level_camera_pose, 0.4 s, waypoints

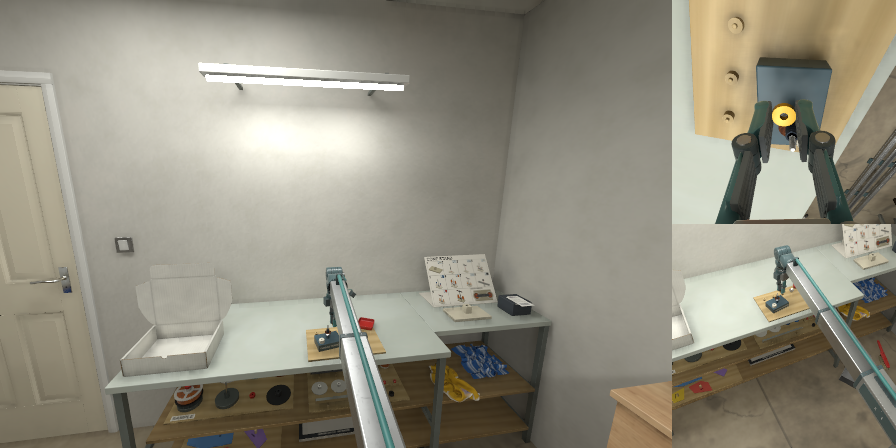R -8 656 1074, 0 100 0, 42 0 -91, 19. Base. Camera 765, 0 18 98, 100 0 0
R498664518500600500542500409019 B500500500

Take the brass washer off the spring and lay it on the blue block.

R499676519500600501542501409011
